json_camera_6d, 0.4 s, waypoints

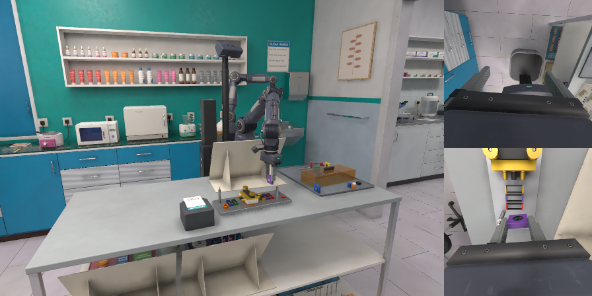R 234 140 1193, 1 97 23, -42 -21 89, 39. L 419 -341 2056, 1 97 23, 26 22 -94, 110. Base. Camera 537, -1 -97 -23
{"right": {"position": [0.234, 0.140, 1.193], "rotation": [-0.909, 0.109, -0.402, -0.416, -0.206, 0.886], "gripper": 0.039}, "left": {"position": [0.419, -0.341, 2.056], "rotation": [0.965, -0.072, 0.252, 0.261, 0.222, -0.939], "gripper": 0.110}, "base": [0.000, 0.000, 0.000]}

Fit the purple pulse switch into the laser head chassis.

{"right": {"position": [0.212, 0.191, 1.187], "rotation": [-0.941, 0.089, -0.326, -0.338, -0.212, 0.917], "gripper": 0.033}, "left": {"position": [0.419, -0.341, 2.056], "rotation": [0.965, -0.073, 0.251, 0.261, 0.221, -0.940], "gripper": 0.110}, "base": [0.000, 0.000, 0.000]}
